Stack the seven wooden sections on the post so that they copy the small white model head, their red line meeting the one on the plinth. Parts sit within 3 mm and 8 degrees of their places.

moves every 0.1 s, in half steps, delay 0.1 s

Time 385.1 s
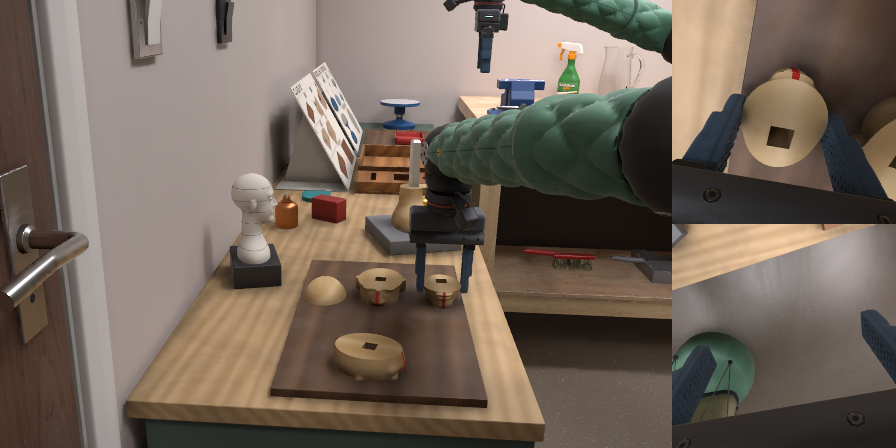C518 R583532639500600500515500599110e704513648 L541605495500600500400500506057e570522374

L500424506500492500500e505466515
L503410516500480500500e506462523
L501412535500462500500e504460543
L500430551500444500500e499466561
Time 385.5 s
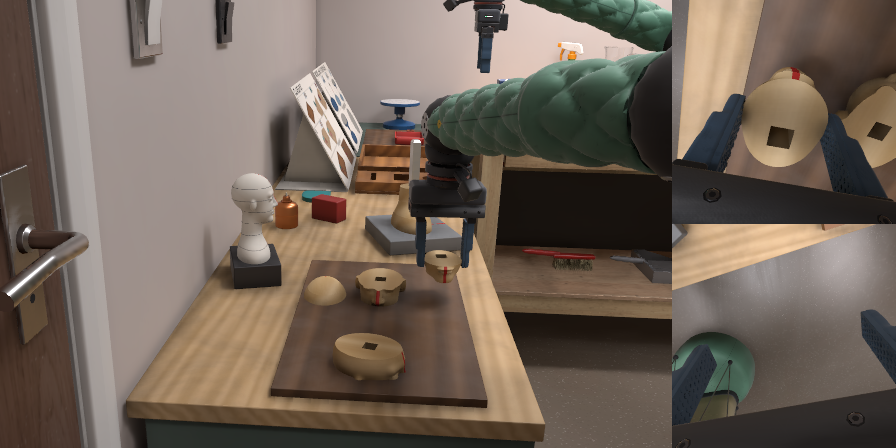C518 R583532639500600500515500599110e704513648 L541590498500600500400500496057e571513377

L500444557500436500500e498472570
L501448559500434500500e501470573
L501450559501434502500e503472573
L500452557501436502500e505472572
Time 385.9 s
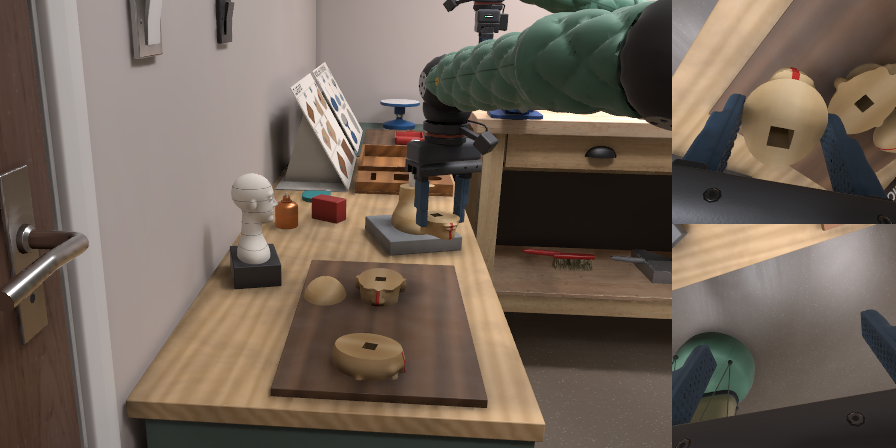C518 R583532639500600500515500599110e704513648 L541579510500600499412500452057e573505390

L501450559503434501500e506472576
L501452559502434499500e508476575
L501450559500434500500e510476581
L501450559500434500500e512478580
